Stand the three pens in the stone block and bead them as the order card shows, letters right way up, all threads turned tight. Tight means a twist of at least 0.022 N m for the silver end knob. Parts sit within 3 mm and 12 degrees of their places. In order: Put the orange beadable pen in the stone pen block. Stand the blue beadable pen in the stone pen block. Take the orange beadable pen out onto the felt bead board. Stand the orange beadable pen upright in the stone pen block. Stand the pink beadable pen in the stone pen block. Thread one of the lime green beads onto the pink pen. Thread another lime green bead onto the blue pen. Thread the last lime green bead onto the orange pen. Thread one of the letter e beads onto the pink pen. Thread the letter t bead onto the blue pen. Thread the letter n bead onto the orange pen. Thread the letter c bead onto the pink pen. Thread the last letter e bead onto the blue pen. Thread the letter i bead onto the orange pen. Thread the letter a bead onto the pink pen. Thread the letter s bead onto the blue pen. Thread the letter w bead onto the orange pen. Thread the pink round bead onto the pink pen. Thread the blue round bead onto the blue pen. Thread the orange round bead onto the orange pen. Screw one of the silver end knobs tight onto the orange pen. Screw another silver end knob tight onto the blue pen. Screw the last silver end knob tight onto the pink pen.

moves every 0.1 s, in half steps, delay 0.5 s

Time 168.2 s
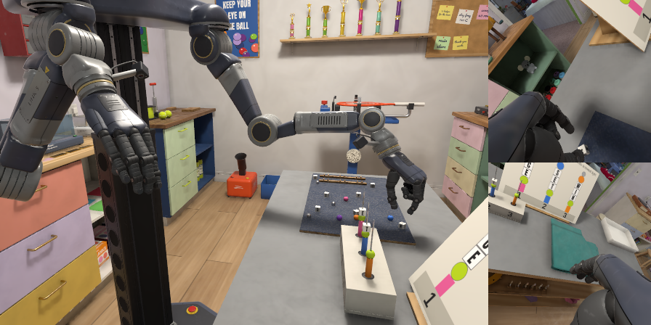C516 R451541372500600500576500435096t515488623i521606624m504606625r487607622l472604602e380548396 L598587436500600500436500577013t515473625i515433626m507456574r490460566l478461559e512543486

hold
hold
hold
hold
hold
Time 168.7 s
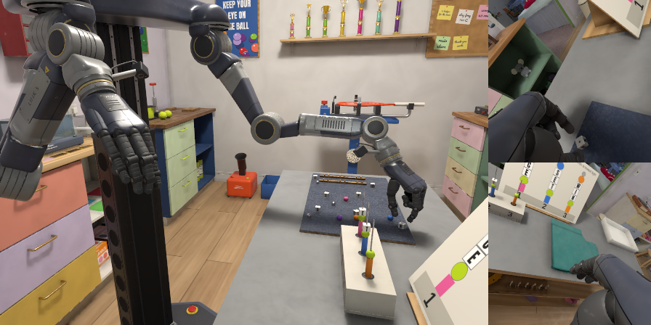C516 R451541372500600500576500435096t515488623i521606624m504606625r487607622l472604602e380548396 L600592437500600500440500580013t515473625i515433626m507456574r490460566l478461559e514542486

L497500501
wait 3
L499504497500496500500
L499512497500494500500
L499516497500496500500
L500518500
L500514500
L499510502
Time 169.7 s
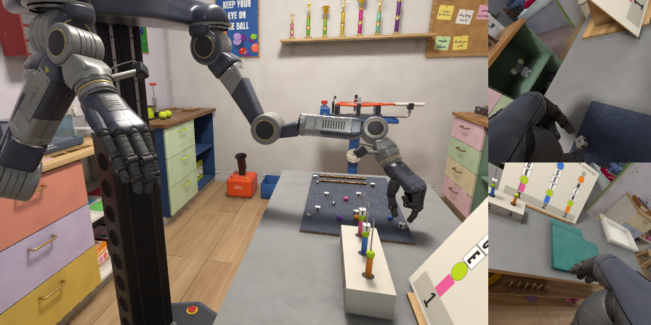C516 R451541372500600500576500435096t515488623i521606624m504606625r487607622l472604602e380548396 L600593437500600500440500580013t515473625i515433626m507456574r490460566l478461559e514542486

hold
hold
Lt500494500i500506500
hold
Lt500494500i501507500
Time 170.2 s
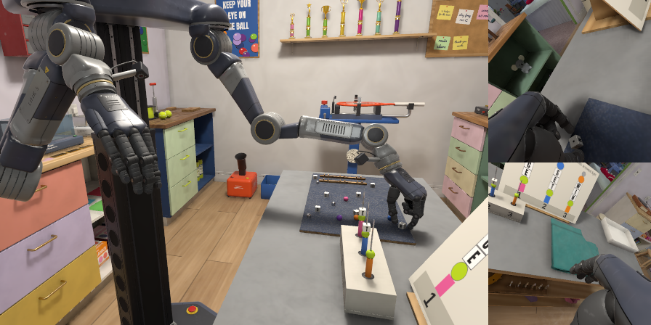C516 R451541372500600500576500435096t515488623i521606624m504606625r487607622l472604602e380548396 L600597437499600500438500578013t515473625i515433626m507456574r490460566l478461559e514542486

Lt500495500i501507500
Lt500495500i501507500
Lt500498499i500503499
L497500501m499500499r500500499l501500499
hold
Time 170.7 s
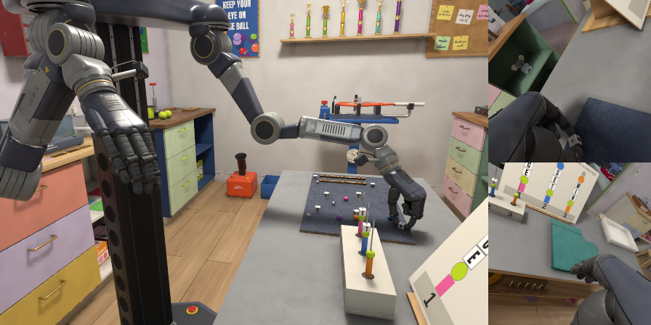C516 R451541372500600500576500435096t515488623i521606624m504606625r487607622l472604602e380548396 L600598437500600500438500578006t515468625i515438626m507456574r490460566l478461559e514542486

Lm500500499
hold
hold
L499482502500496500500
L498464499500492500500
